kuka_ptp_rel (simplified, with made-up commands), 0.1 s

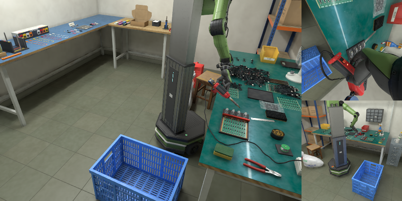R joints -59 35 100 -76 51, -106 -442 905, -86 -13 -49, 43 -70 -57, 41, tips 15 25 124, 22 81 125, 5 80 125, -10 38 58. Torso joints 931. Base. Camera -1167 -1278 1594, 44 72 -54, 86 -50 4

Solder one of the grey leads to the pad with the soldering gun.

PTP_REL {A1 -0.15, A2 1.80, A3 1.37, A4 2.84, A5 0.41}
GRIP(26.3)
